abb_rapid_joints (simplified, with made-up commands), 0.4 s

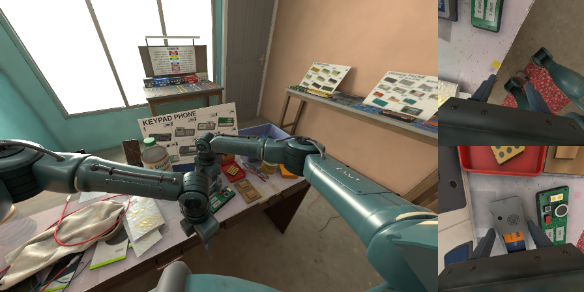R joints 75 17 -90 68 79 -80 -67, 540 -78 27, 0 1 -100, -87 -49 -1, 68. L joints 91 10 -108 111 84 -73 40, 319 -18 62, 0 0 -100, -88 -48 0, 64. Torso joints 326. Base. Head -14 36. Camera 114 -21 530, 78 -20 -59, -24 -97 0
T_ROB_R: MoveAbsJ [75.4,17.2,-89.9,68.3,78.9,-80.4,-67.2], v10, fine, tool0;
T_ROB_R: g_MoveTo 68.1;
T_ROB_L: MoveAbsJ [90.6,10.4,-107.9,111.3,84.1,-73.4,40.2], v10, fine, tool0;
T_ROB_L: g_MoveTo 64.0;
Set_torso [326.4];
Set_base [0.0,0.0,0.0];
Set_head [-14.1,36.0];

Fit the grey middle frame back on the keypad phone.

T_ROB_R: MoveAbsJ [74.9,17.0,-90.0,67.9,78.5,-79.9,-67.3], v20, fine, tool0;
Set_base [0.1,0.1,0.0];
